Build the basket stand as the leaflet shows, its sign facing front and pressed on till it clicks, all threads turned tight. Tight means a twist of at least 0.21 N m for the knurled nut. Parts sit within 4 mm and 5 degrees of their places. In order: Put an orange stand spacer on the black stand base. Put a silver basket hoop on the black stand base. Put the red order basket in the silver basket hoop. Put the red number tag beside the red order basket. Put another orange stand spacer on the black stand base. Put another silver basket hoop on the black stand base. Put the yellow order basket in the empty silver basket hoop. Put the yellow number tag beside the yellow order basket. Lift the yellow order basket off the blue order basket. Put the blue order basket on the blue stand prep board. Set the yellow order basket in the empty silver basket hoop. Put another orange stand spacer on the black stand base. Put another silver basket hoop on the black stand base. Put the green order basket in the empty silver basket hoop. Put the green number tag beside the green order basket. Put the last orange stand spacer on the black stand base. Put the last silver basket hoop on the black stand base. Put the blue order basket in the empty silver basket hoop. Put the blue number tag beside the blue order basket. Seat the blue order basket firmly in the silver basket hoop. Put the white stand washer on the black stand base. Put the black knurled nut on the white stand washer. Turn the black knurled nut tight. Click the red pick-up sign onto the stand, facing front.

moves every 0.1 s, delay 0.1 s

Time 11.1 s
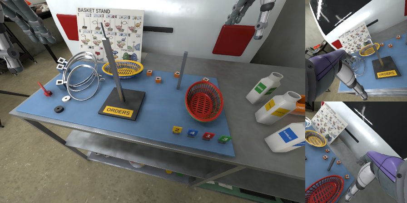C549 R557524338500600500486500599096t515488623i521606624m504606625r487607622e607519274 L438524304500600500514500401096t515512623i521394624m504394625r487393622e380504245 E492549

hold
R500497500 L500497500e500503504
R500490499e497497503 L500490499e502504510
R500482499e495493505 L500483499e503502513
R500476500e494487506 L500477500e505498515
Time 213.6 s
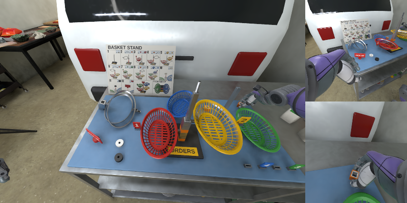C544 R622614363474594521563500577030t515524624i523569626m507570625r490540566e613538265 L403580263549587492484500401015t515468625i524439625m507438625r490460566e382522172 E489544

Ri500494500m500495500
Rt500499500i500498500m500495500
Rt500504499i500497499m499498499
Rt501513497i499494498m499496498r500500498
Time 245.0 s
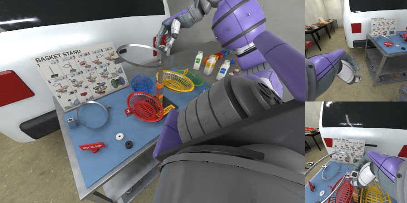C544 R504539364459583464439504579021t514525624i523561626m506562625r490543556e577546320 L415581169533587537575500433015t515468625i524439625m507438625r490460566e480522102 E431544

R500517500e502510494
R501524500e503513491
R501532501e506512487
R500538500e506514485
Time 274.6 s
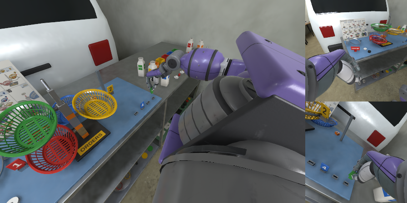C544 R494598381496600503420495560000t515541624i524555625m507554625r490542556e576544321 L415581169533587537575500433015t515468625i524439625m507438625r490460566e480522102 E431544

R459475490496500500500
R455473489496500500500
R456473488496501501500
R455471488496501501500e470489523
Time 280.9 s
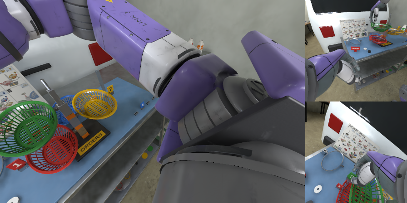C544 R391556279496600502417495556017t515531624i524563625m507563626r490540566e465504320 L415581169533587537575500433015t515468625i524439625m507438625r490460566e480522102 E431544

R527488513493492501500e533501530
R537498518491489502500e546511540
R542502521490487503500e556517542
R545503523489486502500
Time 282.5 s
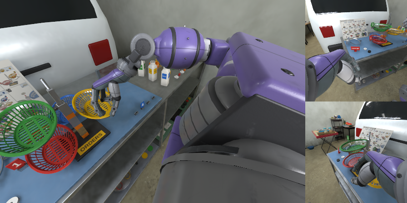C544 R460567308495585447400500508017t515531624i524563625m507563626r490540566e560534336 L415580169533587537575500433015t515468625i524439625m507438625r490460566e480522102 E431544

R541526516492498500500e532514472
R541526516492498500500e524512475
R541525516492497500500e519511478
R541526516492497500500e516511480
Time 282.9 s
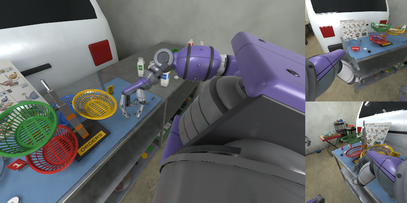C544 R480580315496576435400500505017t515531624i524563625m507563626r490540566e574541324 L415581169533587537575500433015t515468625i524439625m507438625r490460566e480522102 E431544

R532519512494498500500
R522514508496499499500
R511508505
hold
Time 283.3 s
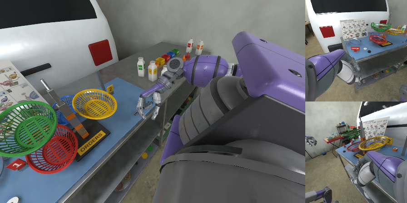C544 R493588319497570429400500503017t515531624i524563625m507563626r490540566e580544317 L415581169533587537575500433015t515468625i524439625m507438625r490460566e480522102 E431544

R500500500
hold
hold
B501497500
B503492500
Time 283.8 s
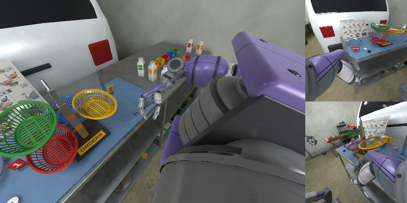C544 R493588320498571429400500503017t515531624i524563625m507563626r490540566e580544317 L415581170533587537575500433015t515468625i524439625m507438625r490460566e480522102 E431544

B505486500
B507480500
B509475499
B511471499
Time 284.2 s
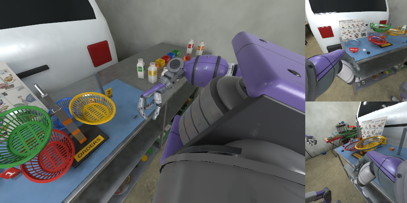C544 R493588320498571429400500503017t515531624i524563625m507563626r490540566e580544317 L415581170533587537575500433015t515468625i524439625m507438625r490460566e480522102 E431544

B512469499
B512467500
B513465500
B513464499
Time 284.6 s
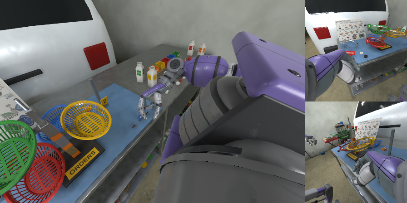C544 R493588320498571429400500503017t515531624i524563625m507563626r490540566e580544315 L415581170533587537575500433015t515468625i524439625m507438625r490460566e480522100 E431544

B513465499
B512468500
B511470500
B509473499
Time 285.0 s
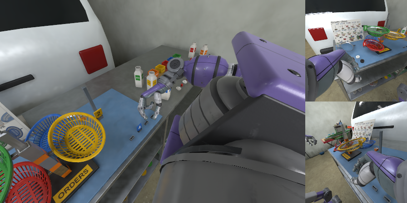C544 R493588320498571429400500503017t515531624i524563625m507563626r490540566e580544315 L415581169533587537575500433015t515468625i524439625m507438625r490460566e480522100 E431544

B508479499
B506484500
B504490500
B502495500
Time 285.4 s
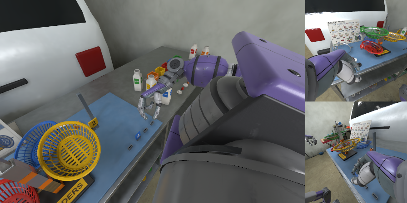C544 R493588320498571429400500503017t515531624i524563625m507563626r490540566e580544316 L415581169533587537575500433015t515468625i524439625m507438625r490460566e480522101 E431544

hold
hold
hold
hold
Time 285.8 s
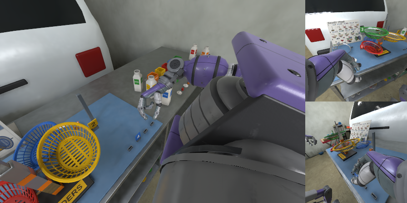C544 R493588320498571429400500503017t515531624i524563625m507563626r490540566e580544317 L415581170533587537575500433015t515468625i524439625m507438625r490460566e480522102 E431544

hold
E504500
E523500
E552500
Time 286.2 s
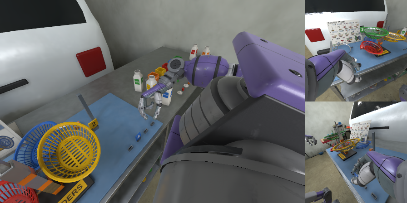C544 R494588320497571429400500504017t515531624i524563625m507563626r490540566e581544316 L415581170534587537574500433015t515468625i524439625m507438625r490460566e478522102 E432544

E586500
E615500
E634500
E641500
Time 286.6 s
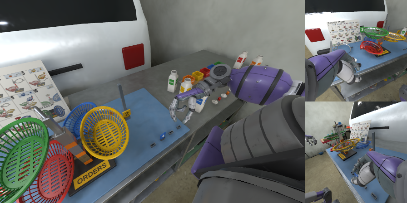C544 R528588314471571435409500541017t515531624i524563625m507563626r490540566e607544278 L399581204545587522544500410015t515468625i524439625m507438625r490460566e434522117 E454544

E635500
E618499
E589499
E554500
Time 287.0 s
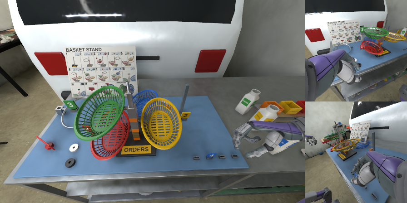C544 R569588282441571461445500583017t515531624i524563625m507563626r490540566e617544210 L402581259550587494489500401015t515468625i524439625m507438625r490460566e384522167 E486544

hold
hold
hold
hold
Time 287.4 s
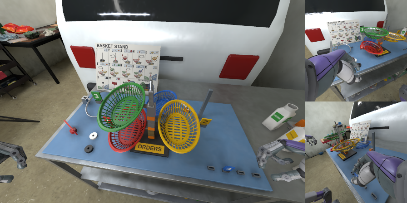C544 R576588272436571469456500590017t515531624i524563625m507563626r490540566e613544194 L407581271548587488476500403015t515468625i524439625m507438625r490460566e377522183 E494544

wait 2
R496495509501501499500t500497500i500503500m500503500
R491490519501503498500t500492500i500508500m500508500
R486484530502505497500t500488500i500512500m500512500
R483479538502507496500
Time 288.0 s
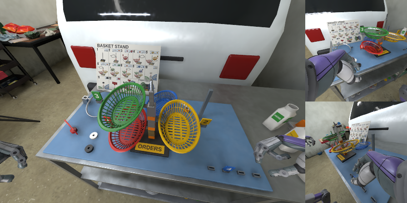C544 R574586276437572471458500591022t515528624i524565625m507566626r490540566e615543196 L407581271548587488476500403015t515468625i524439625m507438625r490460566e377522183 E494544

R481476542503508495500e510493529
R481476543503508495500t500498500
R481477542503508496500
R480477542503508496500
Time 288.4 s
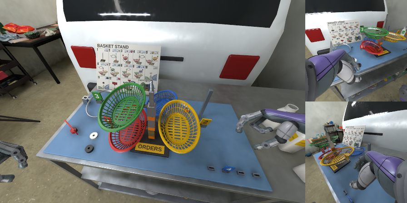C544 R567577294440577480468500595041t515519624i524575625m507575626r490540566e619539209 L407581271548587488476500403015t515468625i524439625m507438625r490460566e377522183 E494544

R481478542503508495500
R481478543503508495500
R481481541503509496500
R481485540502510496500
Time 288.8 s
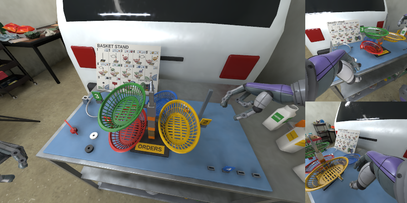C544 R558567313443582489479498598042t515518625i524575625m507575626r490540566e622533226 L407581271548587488476500403015t515468625i524439625m507438625r490460566e377522183 E494544

R482490538501511495500
R482495537500512495500
R482499536499514495500
R484504534498515495500
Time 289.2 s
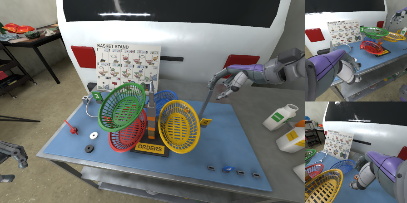C544 R550562330448585499494498600042t515518625i524575625m507575626r490540566e620528244 L407581271548587488476500403015t515468625i524439625m507438625r490460566e377522183 E494544

R484510533498516496500e484490539 Le500500501
R484514531497517496500
R485516530496518495500
R485518530496518495500
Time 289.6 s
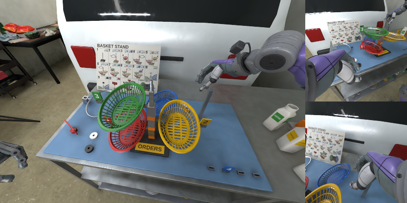C544 R543566345454588506517502599042t515518625i524575625m507575626r490540566e613524262 L407581271548587488476500403015t515468625i524439625m507438625r490460566e377522183 E494544

R485518530496518495500
R485518530496519495500e466495540
R486517528496518496500e467496534
R487516525496518496500e464498532
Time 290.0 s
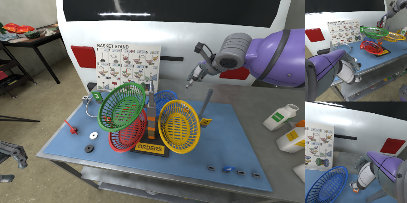C544 R536573358462592511543507590042t515518625i524575625m507575626r490540566e600522279 L407581271548587488476500403015t515468625i524439625m507438625r490460566e377522183 E494544

R490516520496518496500
R493514516497518496500
R496515510497518496500
R498512505498518497500
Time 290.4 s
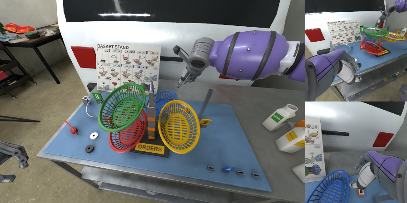C544 R532581367471594515566509575042t515518625i524575625m507575626r490540566e586523291 L407582271548587488476500403015t515468625i524439625m507438625r490460566e377522183 E494544

R500512500498518497500
R503510496498518497500
R505510492498518498500e488501506
R506510490498518498500e489499505
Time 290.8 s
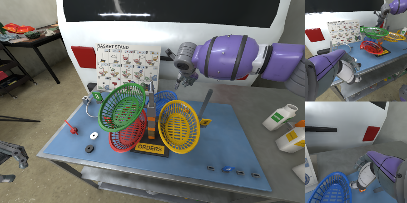C544 R532586368479596518584508554042t515518625i524575625m507575626r490540566e577525296 L407582271548587488476500403015t515468625i524439625m507438625r490460566e377522183 E494544

R507509489498518498500
R507508489498519498500
R506510489497518498500
R506510490498518498500
